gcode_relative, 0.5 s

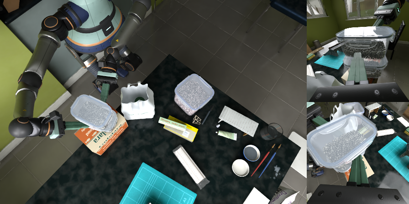R 506 -467 1028, 39 60 -70, 85 -53 1, 0. L 490 -355 1020, 52 -83 -21, -85 -53 -1, 0. Camera 838 -451 1841, -22 28 -94, 76 64 1

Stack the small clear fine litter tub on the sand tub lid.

T1 G91 G1 X4.6 Y4.1 Z-13.6 A0.0 B0.1 C2.2 S0.0
T2 G91 G1 X-1.6 Y1.6 Z-13.2 A0.0 B0.0 C0.5 S0.3
